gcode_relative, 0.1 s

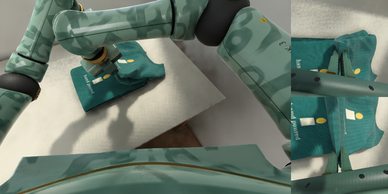R 452 105 962, 32 -12 -94, 54 -79 28, 8. L 635 198 965, 34 -11 -93, 26 -94 21, 8. Base. Camera 148 -3 1309, 46 -2 -89, -5 -100 0

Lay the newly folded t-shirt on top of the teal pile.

T1 G91 G1 X0.0 Y0.0 Z0.0 A0.0 B0.0 C0.0 S5.0
T2 G91 G1 X0.0 Y0.0 Z0.0 A0.0 B0.0 C0.0 S5.0
M100 (base) -6.9 13.4 0.1
